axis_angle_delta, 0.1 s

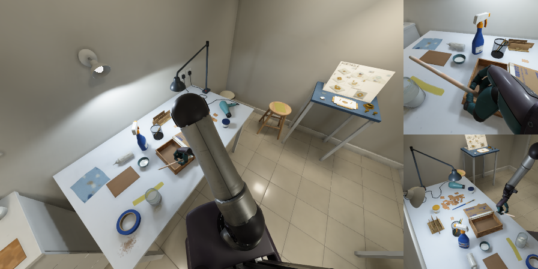R 434 193 132, -31 47 -83, 84 55 0, 0, tips 19 36 106, 19 56 107, 6 45 63, -10 43 55, -22 42 51. Base. Camera 18 139 849, 64 -14 -76, -21 -98 0

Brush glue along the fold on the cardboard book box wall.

position: 0.0 0.0 0.1; rotation: -0.99 -0.13 0.09 0.7; gripper: 0.1; thumb: 0.2 1.5 -0.8; index: 0.2 -1.3 -0.8; middle: 0.0 0.0 0.0; ring: 0.0 0.0 0.0; little: 0.0 0.0 0.0
base: 0.0 0.0 0.0
